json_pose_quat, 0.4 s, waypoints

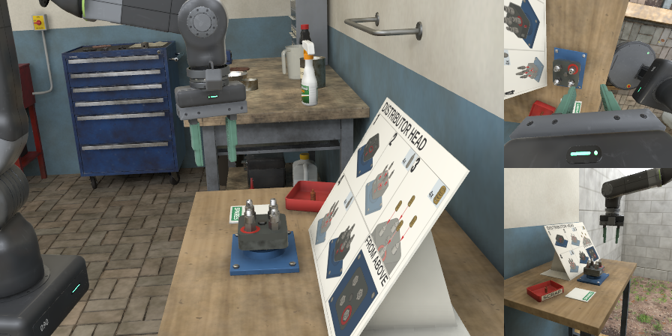R 500 7 202, 1 0 -100, -92 -40 -1, 46. Base. Camera 713 -873 475, -16 94 -31, 99 15 -5
{"arm": {"position": [0.500, 0.007, 0.202], "rotation": [0.003, -0.836, 0.549, -0.003], "gripper": 0.046}, "base": [0.000, 0.000, 0.000]}

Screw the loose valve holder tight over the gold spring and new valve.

{"done": true}
